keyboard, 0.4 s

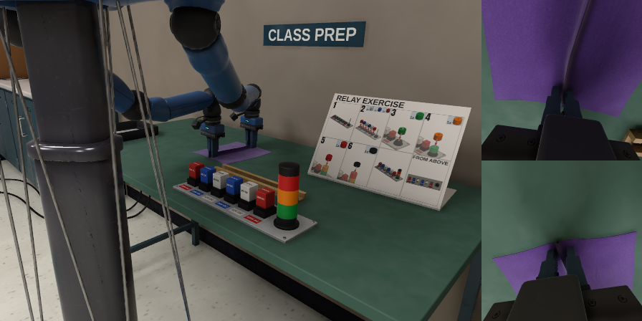R 48 423 1497, 0 100 0, 65 0 -76, 18. L -108 423 1361, 0 100 0, 65 0 -76, 10. Base. Camera 436, 0 31 95, 100 -1 0

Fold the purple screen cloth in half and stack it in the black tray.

R> x6 L> r1 x1
